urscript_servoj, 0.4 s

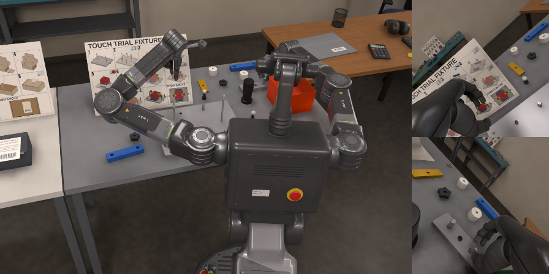R joints 101 9 -91 40 94 -54 -4, 732 -46 59, 0 0 -100, 83 56 0, 19, tips 15 30 124, 23 64 126, 6 64 125, -10 40 67, -21 39 59. L joints 111 69 -71 113 74 -95 54, 490 345 212, 0 0 -100, -97 -25 0, 30, tips 15 -24 125, 24 -69 125, 6 -70 126, -10 -40 66, -21 -40 59. Torso joints 188. Base. Camera -845 213 1084, 74 0 -67, 3 -100 4
servoj([1.7577, 0.1596, -1.5825, 0.6933, 1.6417, -0.9421, -0.0727]) # right
rq_move(206) # right
set_thumb([0.015, 0.030, 0.124]) # right
set_index([0.023, 0.064, 0.126]) # right
set_middle([0.006, 0.064, 0.125]) # right
set_ring([-0.010, 0.040, 0.067]) # right
set_little([-0.021, 0.039, 0.059]) # right
servoj([1.9318, 1.1973, -1.2438, 1.9638, 1.2870, -1.6632, 0.9436]) # left
rq_move(175) # left
set_thumb([0.015, -0.024, 0.125]) # left
set_index([0.024, -0.069, 0.125]) # left
set_middle([0.006, -0.070, 0.126]) # left
set_ring([-0.010, -0.040, 0.066]) # left
set_little([-0.021, -0.040, 0.059]) # left
set_torso([0.188])
set_base([0.000, 0.000, 0.0000])

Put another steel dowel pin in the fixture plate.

servoj([1.7402, 0.1642, -1.5826, 0.7018, 1.6306, -0.9259, -0.0694]) # right
rq_move(243) # right
set_thumb([0.015, 0.037, 0.124]) # right
set_index([0.024, 0.055, 0.126]) # right
set_middle([0.006, 0.056, 0.125]) # right
set_ring([-0.010, 0.040, 0.066]) # right
set_middle([0.006, -0.069, 0.126]) # left
set_little([-0.022, -0.040, 0.059]) # left
